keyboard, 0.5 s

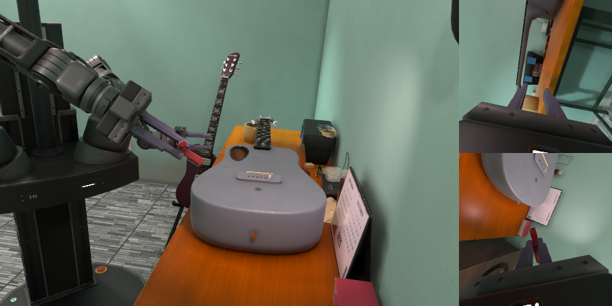R -82 228 636, 87 49 -10, 47 -73 50, 13. L -66 477 1425, 100 -2 -2, 2 100 3, 40. Camera 1265, 2 34 94, 100 -4 0

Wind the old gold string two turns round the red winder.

R> x13 L> d6 f37 w2 k3 q2 j1
